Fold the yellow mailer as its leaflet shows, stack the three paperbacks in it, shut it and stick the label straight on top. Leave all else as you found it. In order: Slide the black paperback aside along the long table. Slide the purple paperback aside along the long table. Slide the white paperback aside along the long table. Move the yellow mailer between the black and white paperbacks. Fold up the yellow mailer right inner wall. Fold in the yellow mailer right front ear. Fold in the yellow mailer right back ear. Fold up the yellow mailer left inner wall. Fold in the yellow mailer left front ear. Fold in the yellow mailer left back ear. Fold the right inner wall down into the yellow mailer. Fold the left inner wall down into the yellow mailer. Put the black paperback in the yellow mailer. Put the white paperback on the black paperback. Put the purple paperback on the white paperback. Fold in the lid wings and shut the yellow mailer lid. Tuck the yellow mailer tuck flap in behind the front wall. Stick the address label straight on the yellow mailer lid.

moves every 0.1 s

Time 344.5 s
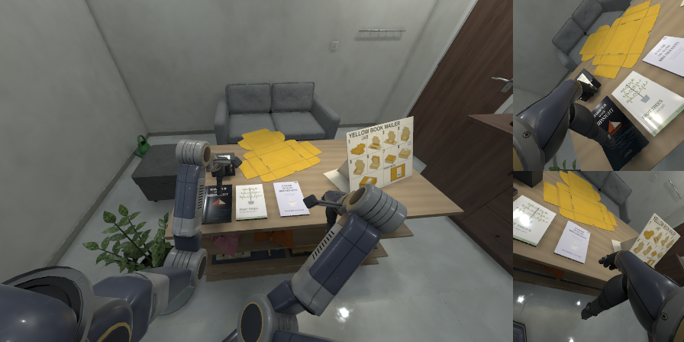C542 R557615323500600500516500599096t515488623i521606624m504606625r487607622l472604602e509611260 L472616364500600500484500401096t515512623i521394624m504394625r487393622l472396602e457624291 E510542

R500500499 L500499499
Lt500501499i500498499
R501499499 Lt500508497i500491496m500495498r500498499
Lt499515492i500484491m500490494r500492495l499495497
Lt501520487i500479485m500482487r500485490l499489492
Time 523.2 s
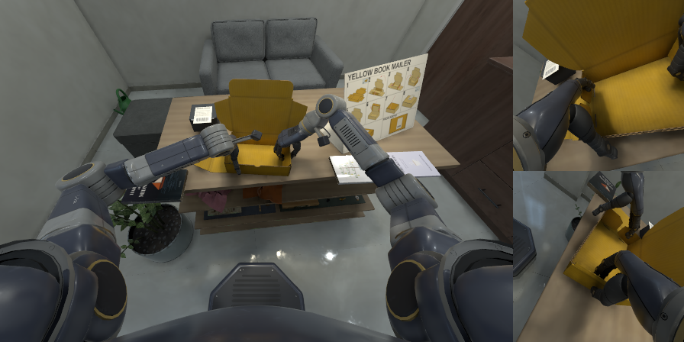C555 R533629357506600500400506505015t514532623i523562625m506562624r490542558l478541553e594595296 L484627354514599501520498402096t515525616i521382616m505382618r486380614l472384593e409586298 E500554

R501501499t503527490i498483494m500486494r500500499 Lm492498499
hold
Rt503528488i498483493m499486493l500501499 Lr508504501
Rt503529488i497482493m499486493
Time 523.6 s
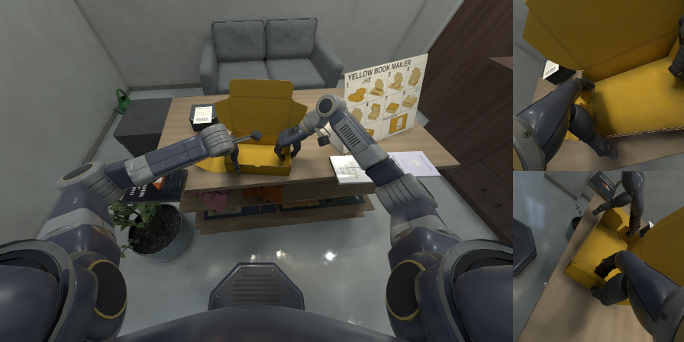C555 R533629357507600500400507505013t514533623i524561625m506561624r490542557l478541552e594595296 L484628354514599501520498402096t515525616i521382616m505382618r486380613l472384593e410586298 E500554

hold
Rt503530486i497482492m499485492r499500499 Lm491498498
Rt504531486i498481492 Lr509505502
hold
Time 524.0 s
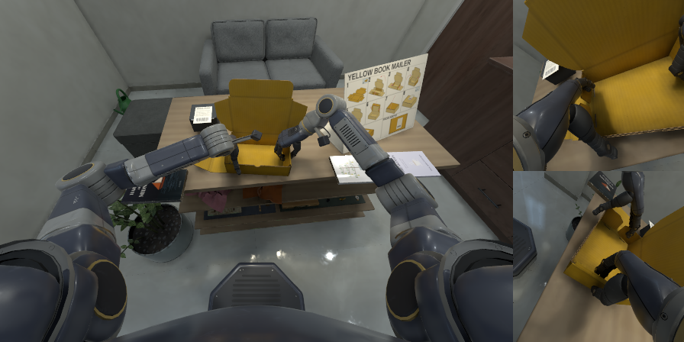C555 R533629357507600500400507505012t514533623i524560625m506561624r490543557l478542552e594595296 L484628354514599501520498402096t515525616i521382616m505382617r486380613l472384593e409586298 E500554

Lm490497499
hold
R499500498500500500500 Lr510505502
R501500499 Lr510506502
R503499500500499500500
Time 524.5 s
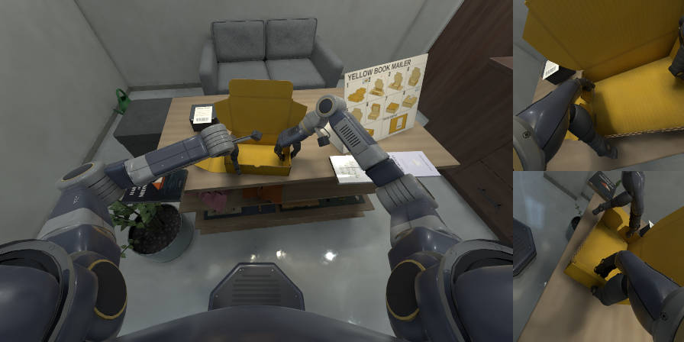C555 R533629357507600500400507506012t514534623i525560625m506561624r489543556l478542552e594595296 L484627354513599501520498402096t515525616i521382616m505381618r486380614l472384593e410586298 E500554

R504498501 Lm489497498
hold
Lr511506501
hold
hold
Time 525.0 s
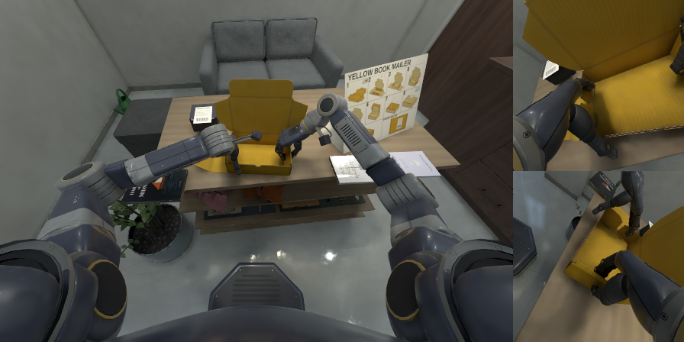C555 R534629358507600500400507505012t514534623i525560625m506561624r489543556l478542552e594594296 L484627354513599501520499402096t515525616i521382616m505382618r486380613l472384593e410586298 E500554

R500502499499499495500 Lm488496497
R500504499499499489500 Lr512506502
R499504499499499488500
R499505499499500490500t503528488i495481492m499485493r500501499l500500499
